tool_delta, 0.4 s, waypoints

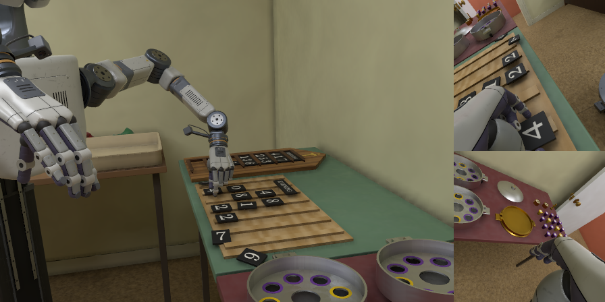R -233 165 543, 0 100 0, 90 0 -43, 96, tips 15 -12 123, 21 106 124, 4 106 125, -13 107 122, -28 104 102. L -67 463 1328, -16 99 -2, -22 -2 98, 32, tips 15 -15 124, 15 -78 125, 6 -44 74, -10 -40 66, -22 -39 59. Base. Camera 488, -1 25 97, 100 5 0

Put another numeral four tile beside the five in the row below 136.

R500500500 L500500500499500501481t500495500i500506500m500500500r500500499l500500500 B500500500
